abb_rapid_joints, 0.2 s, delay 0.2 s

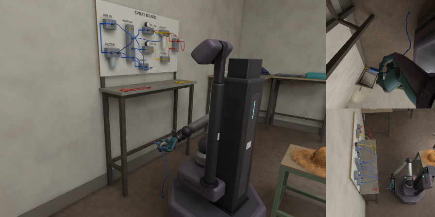R joints 83 60 68 131 19 39 67, 378 99 434, 21 95 25, -3 26 -97, 0, tips 17 37 106, 22 53 108, 6 45 63, -10 43 56, -22 42 51. Torso joints 106. Base. Camera -502 873 996, 71 -66 -25, -68 -74 2
MoveAbsJ [82.7,60.0,67.7,130.9,18.9,38.7,66.7], vmax, fine, tool0;
g_MoveTo 0.0;
Set_thumb [17.4,37.4,106.3];
Set_index [21.8,52.6,108.2];
Set_middle [6.5,44.9,62.5];
Set_ring [-10.2,42.6,55.9];
Set_little [-22.1,41.5,50.6];
Set_torso [105.9];
Set_base [0.0,0.0,0.0];

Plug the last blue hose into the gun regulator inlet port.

MoveAbsJ [83.0,59.6,68.6,130.9,18.8,38.8,67.5], vmax, fine, tool0;
Set_thumb [18.2,46.8,101.4];
Set_index [20.7,43.8,102.0];
Set_middle [6.5,44.9,62.4];
Set_ring [-10.4,42.6,56.0];
Set_little [-21.7,41.5,50.5];
Set_torso [122.6];
Set_base [0.1,-0.2,0.0];
